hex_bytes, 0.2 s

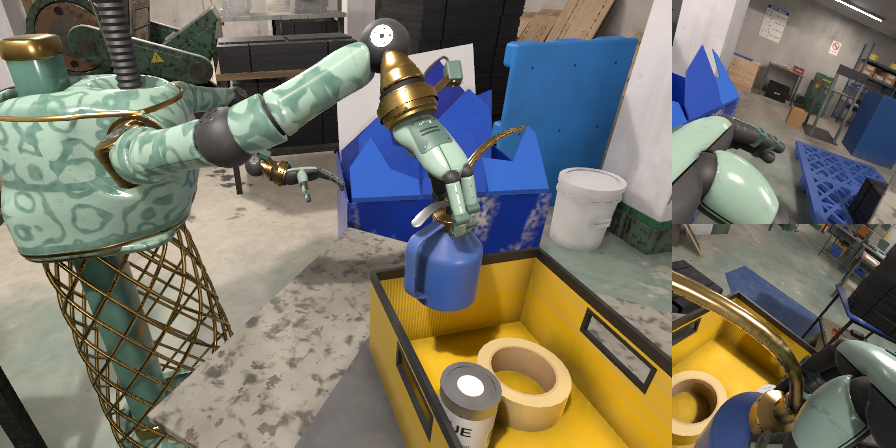R 126 228 415, 23 97 6, 23 0 -97, 32, tips 13 17 104, 16 61 105, 2 62 105. L -36 439 940, 55 34 -76, -82 10 -56, 81, tips 13 10 103, 18 -88 104, 3 -89 105. Camera 1245, -1 49 87, 100 2 0

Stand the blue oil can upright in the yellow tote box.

7BE7F99CA7F87FB828CA08008008008008008008008008008058068057FF800800000800800800800800800800800800
